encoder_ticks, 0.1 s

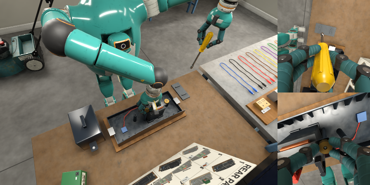R joints 119 31 -110 81 122 -66 167, 480 -13 153, -1 -2 -100, -26 -97 3, 15, tips 0 -16 144, 12 16 146, -12 16 146. L joints 110 87 -72 103 -64 106 54, 391 317 364, 0 0 -100, 99 16 0, 14, tips 0 16 145, 12 -13 145, -12 -17 146. Torso joints 484. Base. Camera 706 -221 742, -47 30 -83, 47 88 6
3404,2398,795,2973,3430,1298,3943,15,0,-16,144,12,16,146,-12,16,146,3294,3035,1231,3223,1318,3255,2665,14,0,16,145,12,-13,145,-12,-17,146,484,0,0,2048

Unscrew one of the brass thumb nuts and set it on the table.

3390,2404,820,2978,3404,1284,3816,0,0,6,134,12,-1,139,-12,-3,138,3294,3034,1231,3222,1318,3256,2665,0,0,-2,137,12,-2,141,-12,2,138,485,0,0,2048
